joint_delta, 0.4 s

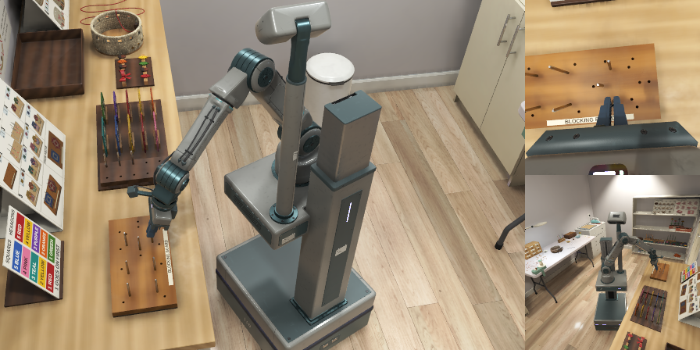R joints -91 26 11 102 -25 39 52, 8 559 72, 14 31 -94, 92 -40 0, 4. Torso joints 389. Base. Camera -1066 977 1458, 56 -42 -71, -56 -82 4

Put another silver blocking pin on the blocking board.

R500501500500500500500513 B500500500
